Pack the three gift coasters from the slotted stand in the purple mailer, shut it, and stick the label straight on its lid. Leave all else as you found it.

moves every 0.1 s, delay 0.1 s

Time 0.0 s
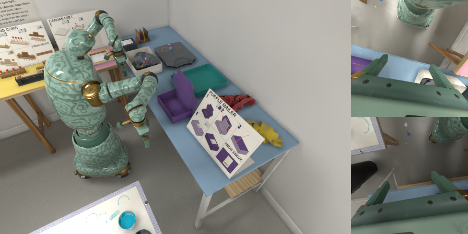C548 R456715404500600499448501585110e464678475 L409714541499600499448500585110e376651606

hold
R499498500 L499498500
R499493499e498494499 L499493499e495488496
R499487499e495488499 L498487499e491478493
R498482499e493482499 L498481499e489473492
R498478500500500499500e492479500 L498477499500500499500e488472493
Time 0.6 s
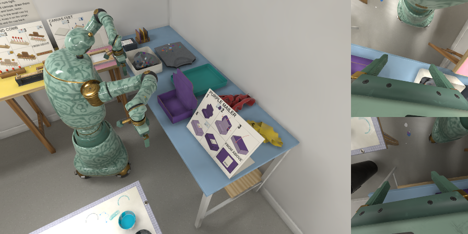C548 R456712404500600499447501585110e463675475 L409711540499600499447500585110e374646604

R499473500e492475499 L499473500e488470492
R499472500e491474499 L499472500e489470492
R499474499e492475499 L499473499e491472493
R499477500e492478499 L499476499e493475494
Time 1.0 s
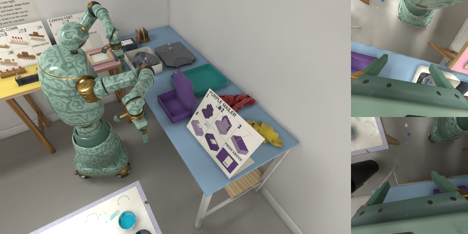C548 R455702404501600499447501585110e459665475 L408700540500600499448501585110e368634601

R500476500e492477499 L500476500e493475494
R500476501e493477499 L500476500e493475494
R499476500e493478499 L499476500e493476495
R499477500e494479499 L499477500e494477495
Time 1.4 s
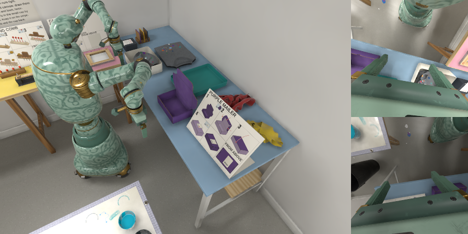C548 R455691404501600499448501585110e456656475 L408690540500600499447501585110e365623599

R500479500e494480499 L500479501e495478496
R500478500e494479499 L500478500e495478495
R500479500e494480499 L500479500e496479496
R499478500e494480499 L499478500e496478496
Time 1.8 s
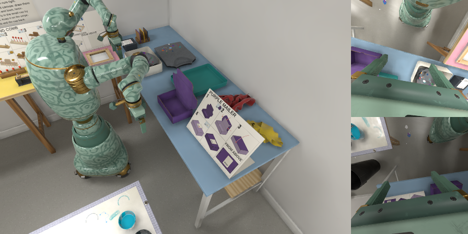C548 R456681404501600499448501585110e453645474 L408680540500600499448501585110e362612597

R500477501e494478499 L500477500500500500500e495477496
R500477501e494478499 L500478500e496478496
R500478500e495479499 L500479501e496479496
R500481500500500501500e496482499 L500480501e497480497
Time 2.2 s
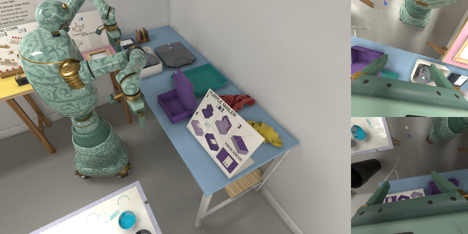C548 R456673404501600499447501585110e451638474 L408672540500600499448501585110e361605595

R500483500e496484499 L500482500e498481497
R500486500e497487500 L500486500500500500500e499483498
R500491500 L500492500e500489498
hold
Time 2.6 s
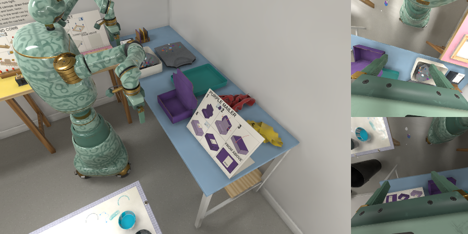C548 R456666404500600499447501585110e449631474 L409665540500600499448500585110e360597594

hold
hold
R499499500
hold
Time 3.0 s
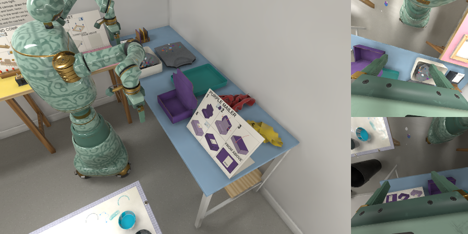C548 R456665404500600499447501585110e449631474 L409664541500600499448500585110e360596594

hold
B502501497
B505501492
B508502487
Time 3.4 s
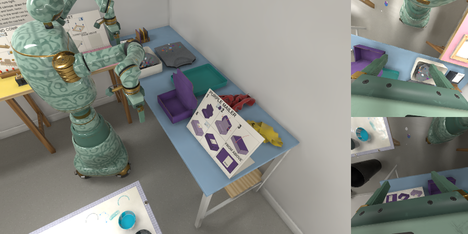C548 R456665404500600499448501585110e449631474 L409664540500600499448500585110e360596594

L500500500500500501500 B511503482
L500500500 B514503478
B517504473
B520505469
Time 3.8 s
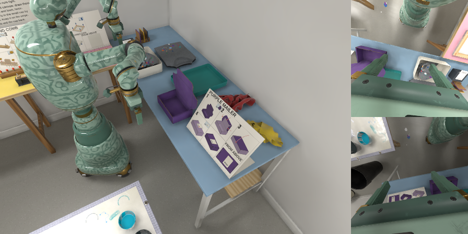C548 R454665401500600499452501588110e451631472 L414664540499600499452500588110e368596596

B522505465
B524505463
B525506460
B527506456
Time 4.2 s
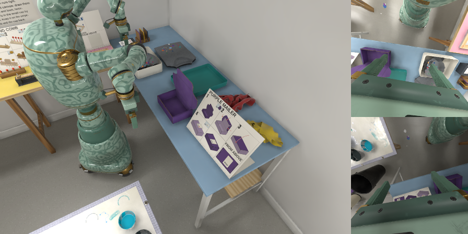C548 R451665396500600499461501592110e454631466 L424664538499600500461500592110e384596598

B529506454
B530507453
B531507452
B531507451
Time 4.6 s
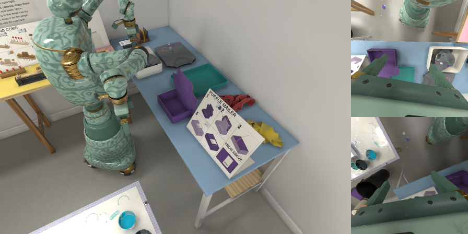C548 R445665390500600499473501596110e458631459 L438664534499600500473500596110e406596599

B531507451
B531506451
B531506452
B530507453
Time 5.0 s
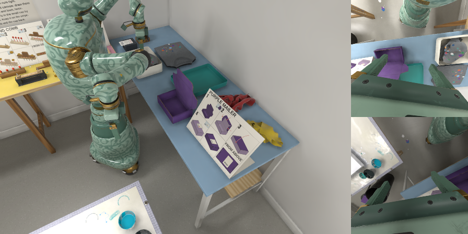C548 R438665384500600499487501599110e461631451 L451664528499600500487500599110e429596596

B528507455
B527506457
B525505460
B523505463
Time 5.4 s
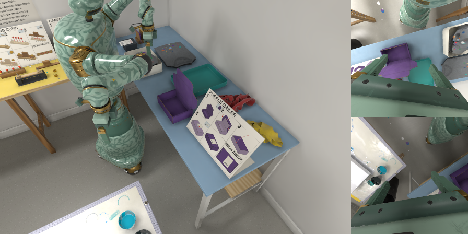C548 R431665379499600499500501600110e462631443 L463664520499600500500500600110e450596591

B521505467
B519505471
B516504475
B513503479
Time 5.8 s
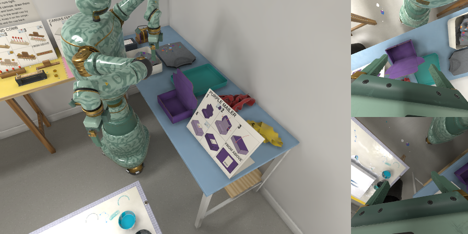C548 R426665376499600499510501600110e463631436 L471664513499600500510500600110e465596585

B510502484
B507502489
B504501494
hold
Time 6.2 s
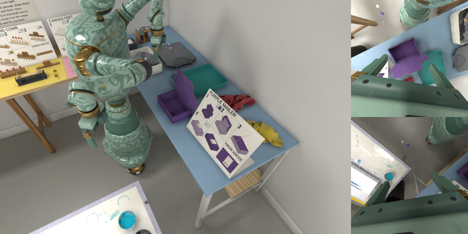C548 R423665375499600500515501599110e463631433 L475664510499600500515500599110e472596582

hold
hold
L503498512497498502500
L507498526494497505500
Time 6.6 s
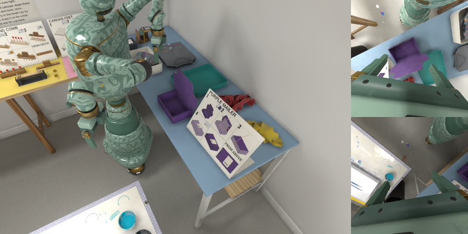C548 R423665375499600499515501599110e463631433 L475664509499600500515500599110e473596582

L511505543491497509500
L512513554490498511500
L511517558490498510500
L509518559491497509500
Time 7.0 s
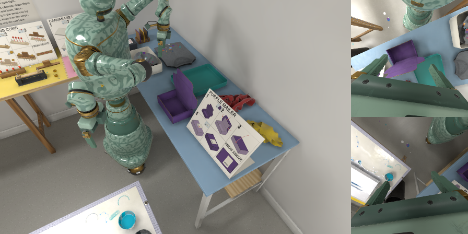C548 R423665375499600500515501599110e463631433 L479666525488599488510513599110e476603603

L507519560492497509500
L505519561493497508500
L502519562495497506500
L500518562496497505500
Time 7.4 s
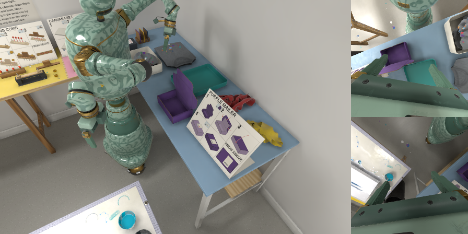C548 R423665375499600500515500599110e463631433 L483674550477594475504526596110e469619632

L497517563498496504500
L496516563499496503500
L493515564500495502500
L491514564502495501500
